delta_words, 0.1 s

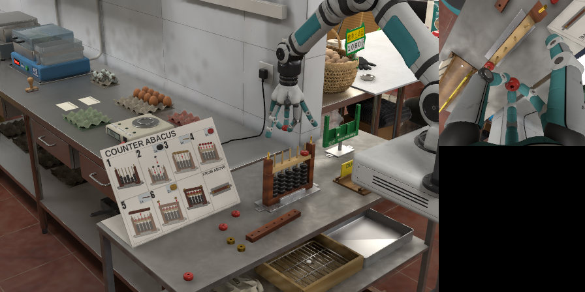R 218 747 1810, -1 100 0, -49 0 87, 23, tips 0 -19 145, 89 -29 145, 11 17 145, -11 15 145, -95 -30 143. Base. Camera 987, 0 41 91, 100 0 0

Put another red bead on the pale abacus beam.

R right 28 down 1 near 23 ccw 8 close 15t500507496i500500500m497493497r503496498l494498496 B500500500
